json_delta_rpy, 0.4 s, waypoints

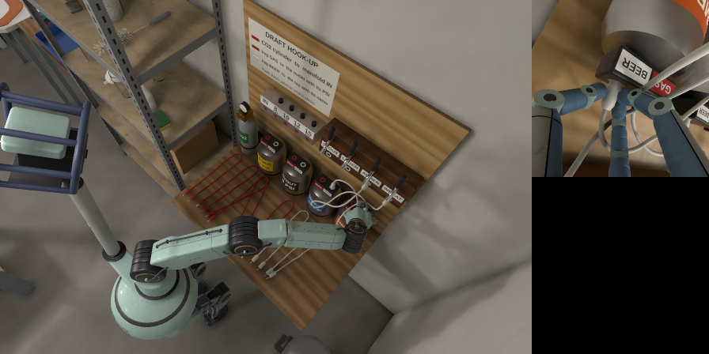R 648 -421 246, 76 19 -62, -21 98 5, 9, tips 0 -26 144, 4 1 146, -7 2 147. Base. Camera 4 -505 1444, 36 33 -87, 68 -74 0

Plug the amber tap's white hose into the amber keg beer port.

{"arm": {"position": {"x": 2.0, "y": -0.5, "z": -5.1}, "rotation": {"roll": 0.0, "pitch": 0.2, "yaw": 0.0}, "grip": 0.15, "thumb": {"thumb_x": 0.0, "thumb_y": -8.9, "thumb_z": 1.4}, "index": {"index_x": 6.9, "index_y": 4.1, "index_z": 1.4}, "middle": {"middle_x": -1.6, "middle_y": 2.9, "middle_z": 0.1}}}
